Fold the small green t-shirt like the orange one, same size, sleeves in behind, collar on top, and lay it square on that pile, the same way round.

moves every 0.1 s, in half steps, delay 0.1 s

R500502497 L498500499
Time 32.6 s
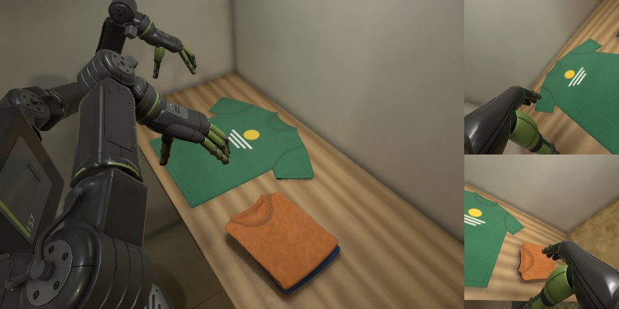C542 R474604365500600500598500518096t515488623i521606624m504606625r487607622l472604602e463570284 L448616473500600500402500482096t515512623i521394624m504394625r487393622l472396602e382629474

E494510
E479533
R498500499 E463558
E455570
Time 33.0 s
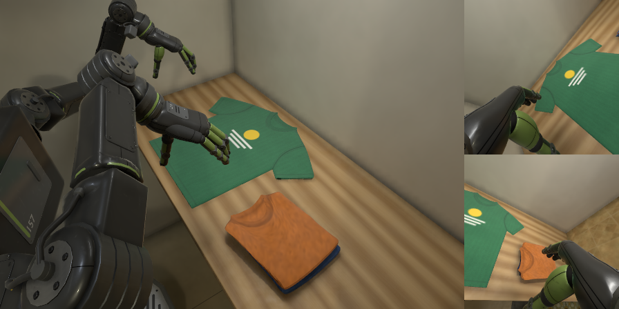C542 R475604365500600500598500518096t515488623i521606624m504606625r487607622l472604602e463570284 L448616473500600500402500482096t515512623i521394624m504394625r487393622l472396602e382629474

E462559
hold
hold
hold
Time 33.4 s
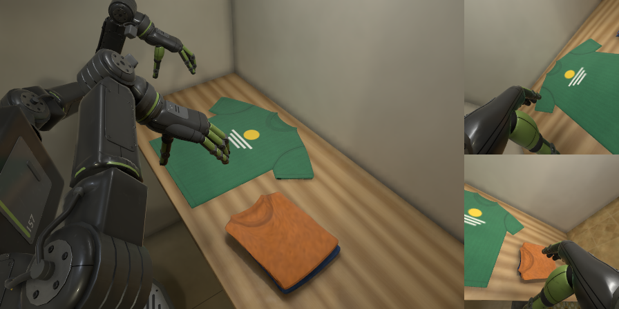C542 R474604365500600500598500518096t515488623i521606624m504606625r487607622l472604602e463570284 L448616473500600500402500482096t515512623i521394624m504394625r487393622l472396602e382629474

hold
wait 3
R499498497 L499496497
R499484497e500484500 L499484497e500484500
R499466497e500466500 L499466497e500466500
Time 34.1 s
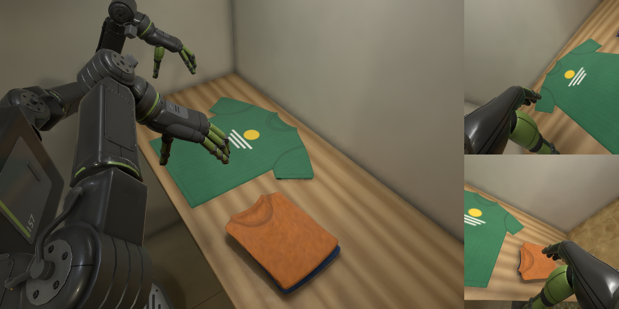C542 R474603365500600500598500518096t515488623i521606624m504606625r487607622l472604602e463568284 L448615473500600500402500482096t515512623i521394624m504394625r487393622l472396602e382627474

R499454497e500454500 L501452498e502452501
R499450497e497452501 L501448498e503448502
R501454498e499456502 L499454497e502454501
R498460499e500458500 L497460496e500460500
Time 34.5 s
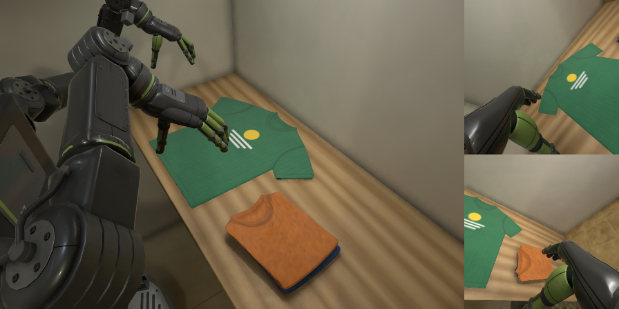C542 R474594365500600500598500518096t515488623i521606624m504606625r487607622l472604602e462561284 L448606473500600500402500482096t515512623i521394624m504394625r487393622l472396602e382619474

R498464499e500460500 L498464499e498464499
R499476497e503468499 L498476499e495472497
hold
L499500497
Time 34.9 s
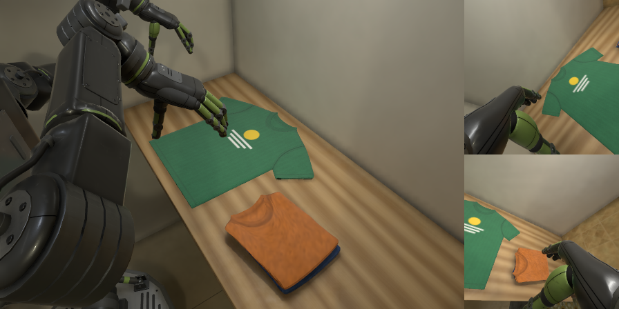C542 R474586365500600500598500518096t515488623i521606624m504606625r487607622l472604602e463553284 L448598473500600500402500482096t515512623i521394624m504394625r487393622l472396602e382611474

hold
hold
hold
L501500498
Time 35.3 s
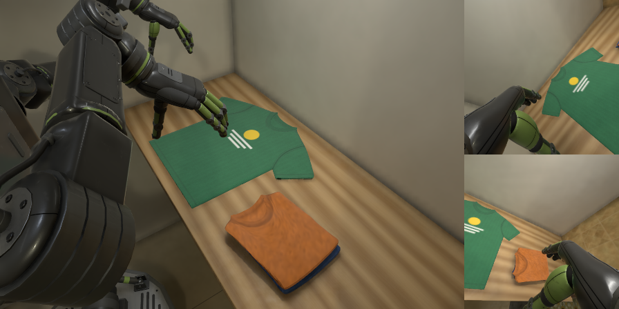C542 R475587365500600500598500518096t515488623i521606624m504606625r487607622l472604602e463552284 L448598473500600500402500482096t515512623i521394624m504394625r487393622l472396602e381611474

L506504494500504500500
L516512488497510501500
L531522481496518503500
L546530471494526503500
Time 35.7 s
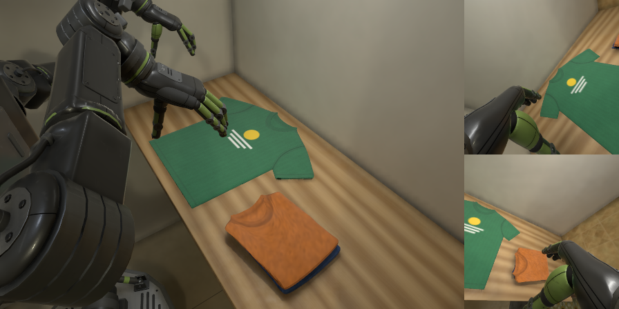C542 R474587365500600500598500518096t515488623i521606624m504606625r487607622l472604602e463552284 L450600472499600499401499487096t515512623i521394624m504394625r487393622l472396602e382612474

L559538460494534503500
L570546448492540502500e544512483
L579550436492544502500e550510480
L583554425491546500500e555510476
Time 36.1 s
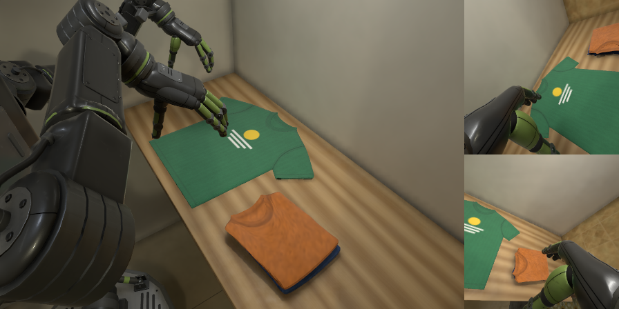C542 R475587365500600500598500518096t515488623i521606624m504606625r487607622l472604602e463552284 L464609463495600494401496514096t515512623i521394624m504394625r487393622l472396602e390614471

L587556413492550498500e558508473
L587556406495550497500e562502471
L582556402496548495500e562500466
L577554399497546494500e561494465
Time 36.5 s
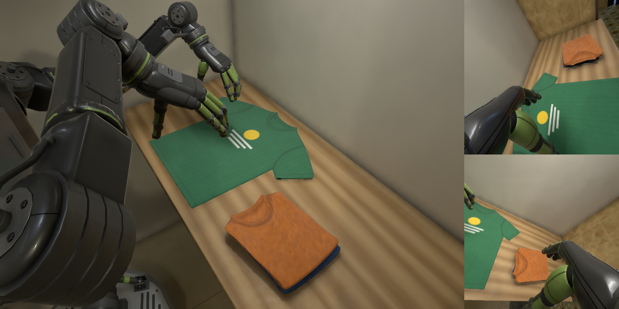C542 R475587365500600500598500518096t515488623i521606624m504606625r487607622l472604602e463552284 L483621444493599491413498548096t515512623i521394624m504394625r487393622l472396602e404615465

L569552401500544491500e558488466
L560546408503540490500e553486466
L553542417505534491500e551484466
L546538430507530492500e545482468
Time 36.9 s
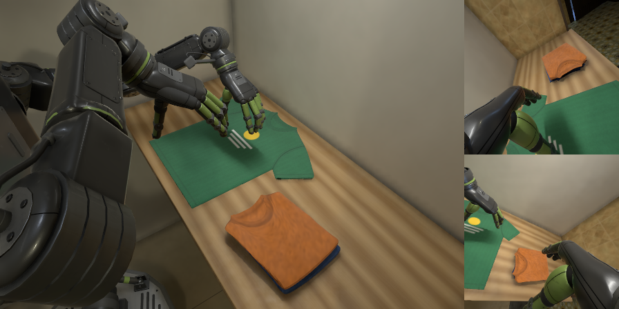C542 R475587365500600500598500518096t515488623i521606624m504606625r487607622l472604602e463552284 L498632424494600494432501573096t515512623i521394624m504394625r487393622l472396602e417612458

L537532443507524492500e535484474
L527524456505520491500e528486479
L520520468506514494500e520486484
L513512480505508496500
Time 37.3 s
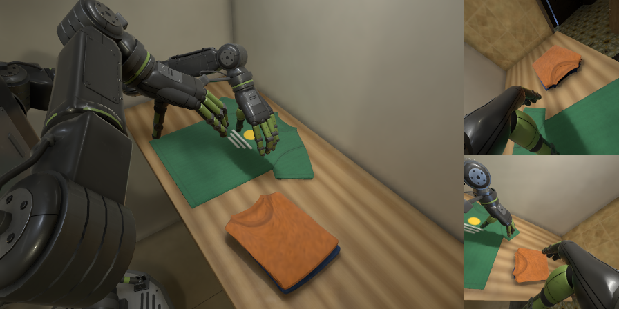C542 R475586365500600500598500518096t515488623i521606624m504606625r487607622l472604602e463552284 L506638413498600499446500584096t515512623i521394624m504394625r487393622l472396602e425609452

L506506490502504497500
hold
hold
hold
R498500499
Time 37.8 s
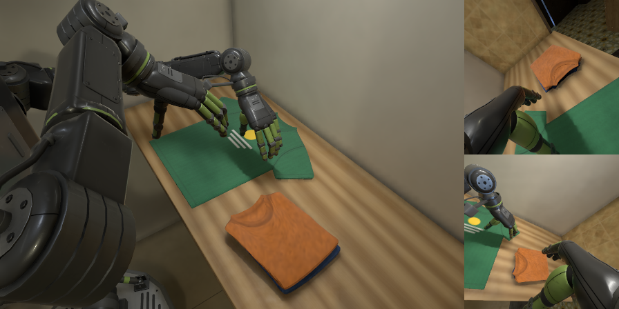C542 R475587365500600500598500518096t515488623i521606624m504606625r487607622l472604602e463552284 L507639412500600500448500585096t515512623i521394624m504394625r487393622l472396602e427608450

hold
L497500498
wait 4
R496504503503500502500
R495508509509502505500
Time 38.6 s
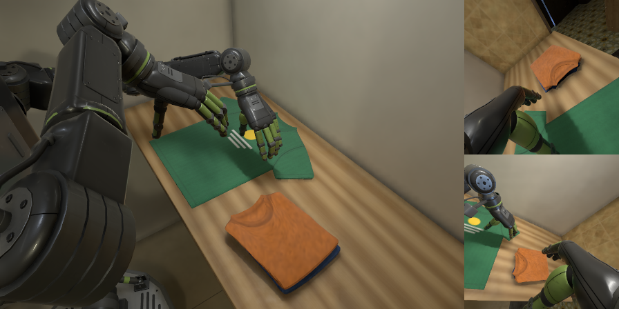C542 R475586365500600500598500518096t515488623i521606624m504606625r487607622l472604602e463552284 L507639412500600500448500585096t515512623i521394624m504394625r487393622l472396602e427608450

R496512516513504510500
R495514522517504514500e505514498
R492518530523506520500e506516497
R489520535530510524500e508524498
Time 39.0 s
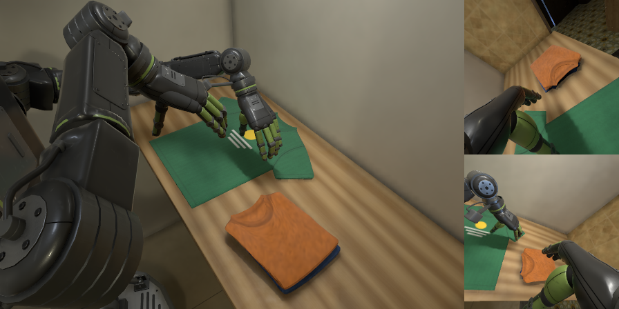C542 R474589369493599509598505517096t515488623i521606624m504606625r487607622l472604602e464555284 L507639412500600500448500585096t515512623i521394624m504394625r487393622l472396602e427608450

R488522542535512528500e511532497
R485522547538514535500e511538497
R484518553541518541500e511540497
R483514555544522548500e512548495
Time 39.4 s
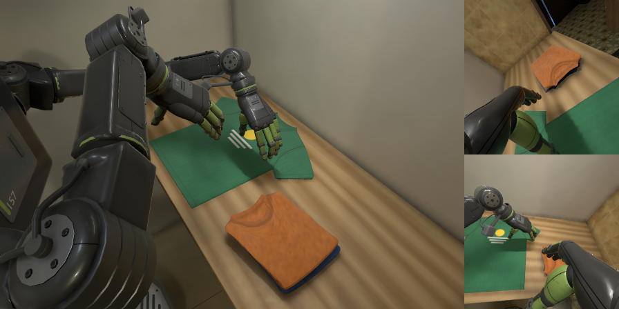C542 R471593379474591533597523512096t515488623i521606624m504606625r487607622l472604602e466561284 L507639412500600500448500585096t515512623i521394624m504394625r487393622l472396602e427608450

R482506557548524554500e510546494
R482500557550526562500e509552489
R483492555551528569500e508558490
R483482550549528576500e506558494
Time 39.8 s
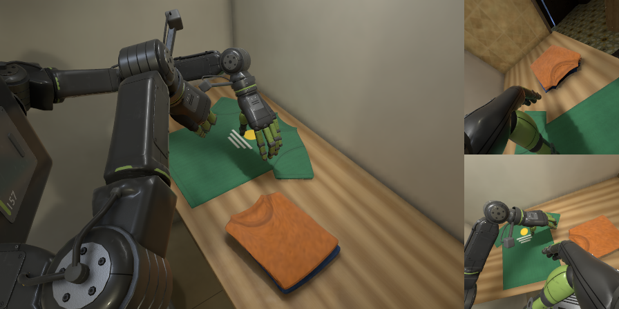C542 R466593393452558566582557509096t515488623i521606624m504606625r487607622l472604602e468571283 L507639412500600500448500585096t515512623i521394624m504394625r487393622l472396602e427608450

R482470545550528583500e503558490
R481456538551524590500e501554489
R483442530550520594500e499552490
R488436521549518598500e498548492
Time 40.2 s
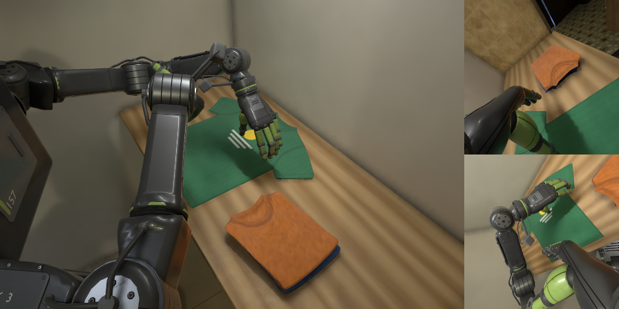C542 R462582405453489587530591527096t515488623i521606624m504606625r487607622l472604602e469586281 L507639412500600500448500585096t515512623i521394624m504394625r487393622l472396602e427608450

R492430510545514596500e497542494
R503436499540512593500e496538495
R513442493535510590500e496532495
R524456490529510587500e496530495
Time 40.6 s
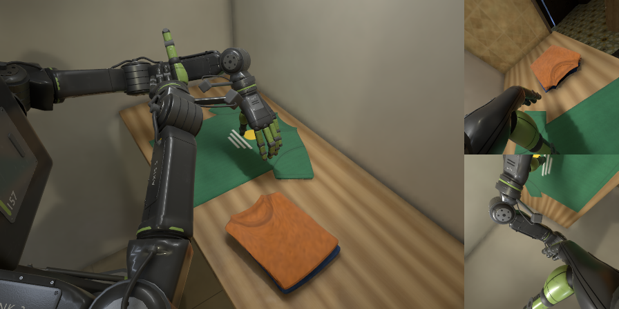C542 R463568407483444581477582552096t515488623i521606624m504606625r487607622l472604602e468591280 L507639412500600500448500585096t515512623i521394624m504394625r487393622l472396602e427608450

R532472488522512588500
R538490489518514588500
R545510489511516586500
R545534489504516587500e495524497
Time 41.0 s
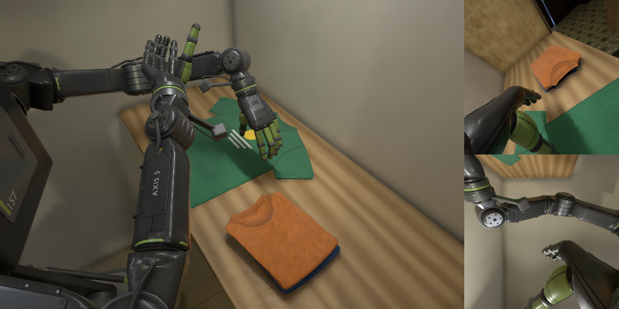C542 R474561404539439569437538568096t515488623i521606624m504606625r487607622l472604602e467598280 L507639412500600500448500585096t515512623i521394624m504394625r487393622l472396602e427608450

R540556490499516589500e494528499
R533578491491516586500e494528499
R519590490486516584500e494524499
R503602486480514581500e494520499
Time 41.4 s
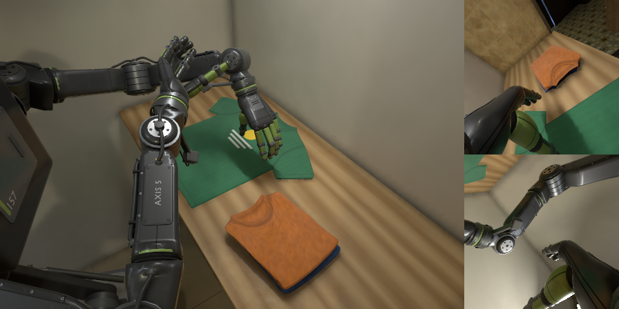C542 R483573402572474564434502575096t515488623i521606624m504606625r487607622l472604602e466602279 L507639412500600500448500585096t515512623i521394624m504394625r487393622l472396602e427608450

R486608483477510579500e493522496
R470612479473508574500e493522496
R456610476468506569500e495516497
R442606472466504566500e495514497
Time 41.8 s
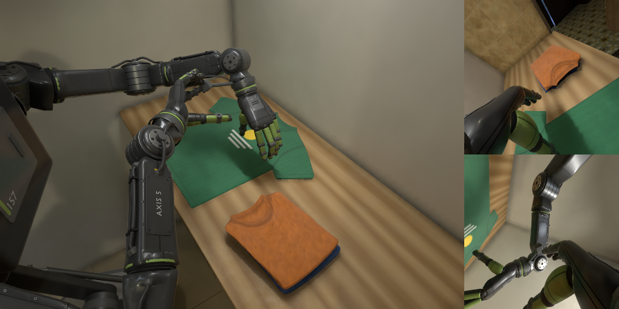C542 R482599399577530557447481582096t515488623i521606624m504606625r487607622l472604602e465607278 L507639412500600500448500585096t515512623i521394624m504394625r487393622l472396602e427608450

R432596467465500563500e494514499
R425586463463498557500e496514500
R420576458465496551500e497512498
R420564455466494545500e496512495
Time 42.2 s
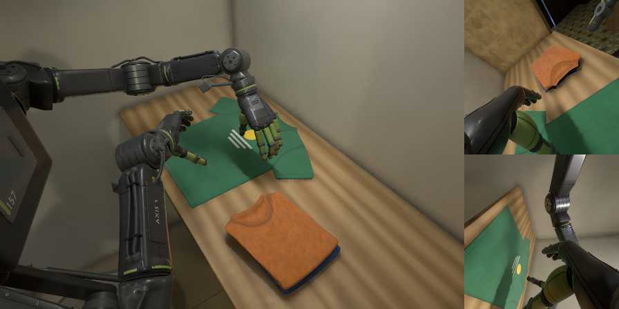C542 R467621391553574541457482588096t515488623i521606624m504606625r487607622l472604602e463611278 L507639412500600500448500585096t515512623i521394624m504394625r487393622l472396602e427608450

R421552454468492542500e495512497
R425542454470490538500e496510500
R431534455473490533500e496510500
R439524457475490529500e496508500
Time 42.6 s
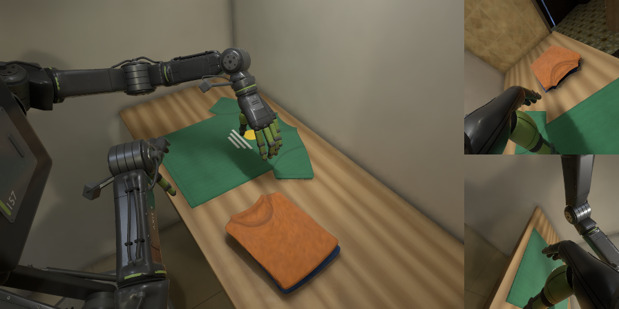C542 R449634380525594522456490589096t515488623i521606624m504606625r487607622l472604602e462614277 L507639412500600500448500585096t515512623i521394624m504394625r487393622l472396602e427608450

R447518459477490524500e497506501
R455514466480492519500e498506499
R462510470484492516500e497506501
R471504477489494512500e498502503
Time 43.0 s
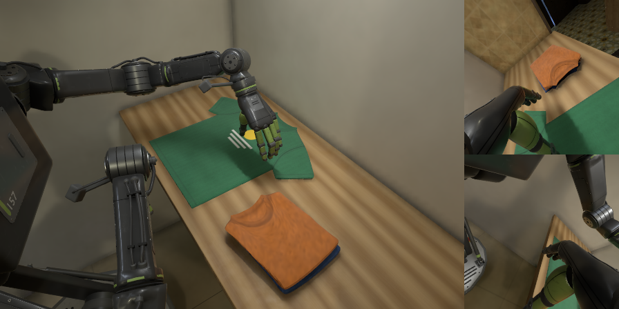C542 R437639370506600507451497587096t515488623i521606624m504606625r487607622l472604602e461615277 L507639412500600500448500585096t515512623i521394624m504394625r487393622l472396602e427608450

R481504485492496507500
R489504491495498504500
hold
hold
